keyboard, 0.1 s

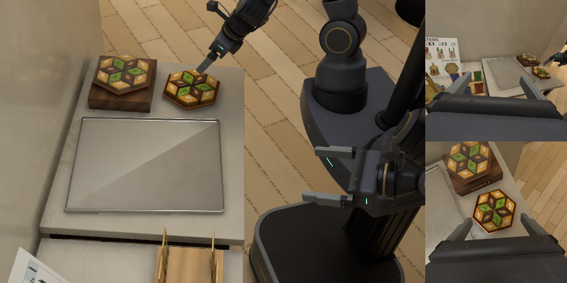R 46 960 1221, -46 87 19, 37 0 93, 110. L 251 800 666, -90 29 32, 33 -2 94, 110. Base. Camera 1104, 4 73 68, 100 -6 0

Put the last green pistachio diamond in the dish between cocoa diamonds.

R> d6 r3 s4
